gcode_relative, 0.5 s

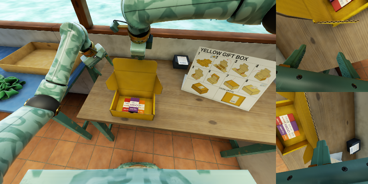R 540 -10 327, 42 -5 -90, 90 -12 43, 0. L 594 184 219, 21 -27 -94, -58 74 -34, 76. Base. Head 0 52. Camera 144 0 580, 61 0 -79, 0 -100 0

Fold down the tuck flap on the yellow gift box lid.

T1 G91 G1 X-28.2 Y3.8 Z-11.2
